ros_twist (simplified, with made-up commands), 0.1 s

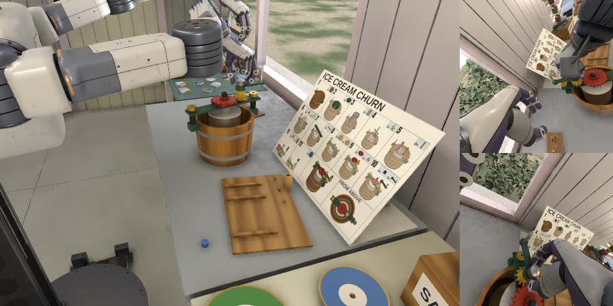R 646 17 1019, 0 0 -100, 81 -59 0, 30, tips 13 23 125, 24 68 125, 6 68 125, -10 40 66, -22 39 60. L 719 183 1112, 0 -1 -100, -49 87 0, 34, tips 15 -22 124, 24 -71 125, 6 -71 126, -10 -40 66, -22 -39 59. Base. Camera 168 -797 1341, 40 74 -53, 88 -48 0

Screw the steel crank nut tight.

right_twist: {linear: {x: 0.000, y: 0.000, z: 0.000}, angular: {x: 0.00, y: 0.00, z: 0.00}}
right_gripper: {position: 0.028}
right_thumb: {thumb_x: 0.002, thumb_y: 0.011, thumb_z: 0.001}
right_index: {index_x: 0.000, index_y: 0.000, index_z: 0.000}
right_middle: {middle_x: 0.000, middle_y: 0.000, middle_z: 0.000}
right_ring: {ring_x: 0.000, ring_y: 0.000, ring_z: 0.000}
right_little: {little_x: 0.000, little_y: 0.000, little_z: 0.000}
left_twist: {linear: {x: 0.000, y: 0.000, z: 0.000}, angular: {x: 0.00, y: 0.00, z: 0.00}}
left_gripper: {position: 0.034}
left_thumb: {thumb_x: 0.000, thumb_y: 0.000, thumb_z: 0.000}
left_index: {index_x: 0.000, index_y: 0.000, index_z: 0.000}
left_middle: {middle_x: 0.000, middle_y: 0.000, middle_z: 0.000}
left_ring: {ring_x: 0.000, ring_y: 0.000, ring_z: 0.000}
left_little: {little_x: 0.000, little_y: 0.000, little_z: 0.000}
cmd_vel: {linear: {x: 0.000, y: 0.000}, angular: {z: 0.00}}
